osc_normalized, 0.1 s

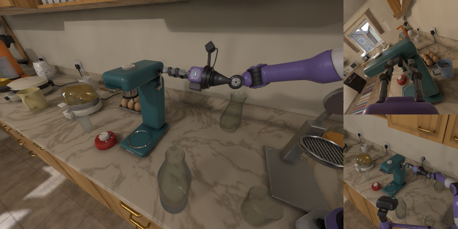R 490 237 298, 72 70 0, 61 -62 -50, 34. Camera 83 371 423, 77 -27 -58, -33 -94 0

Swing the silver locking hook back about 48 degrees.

[0.008, 0.006, 0.000, 0.000, 0.000, 0.000, 0.79]
